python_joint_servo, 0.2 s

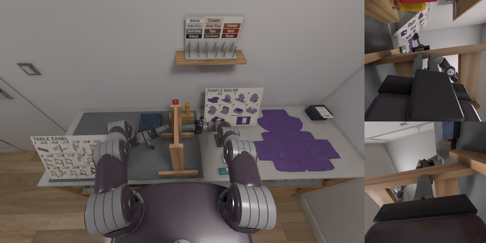R joints 7 95 21 25 -96 -94 -52, 537 -22 165, 0 100 -1, 0 -1 -100, 0. L joints 15 88 18 61 -82 -94 88, 531 83 176, 36 -93 11, -29 0 96, 17. Torso joints 854. Base. Head -1 53. Camera 19 -1 921, 60 -1 -80, -2 -100 0
right.servo_j([0.118, 1.664, 0.373, 0.438, -1.671, -1.639, -0.907])
right.gripper.move(0.000)
left.servo_j([0.254, 1.529, 0.309, 1.064, -1.428, -1.648, 1.528])
left.gripper.move(0.017)
torso.move(0.854)
base.move(0.000, 0.000, 0.000)
head.move(-0.022, 0.925)

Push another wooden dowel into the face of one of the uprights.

right.servo_j([0.114, 1.666, 0.371, 0.437, -1.667, -1.637, -0.906])
left.servo_j([0.233, 1.521, 0.316, 1.074, -1.412, -1.646, 1.519])
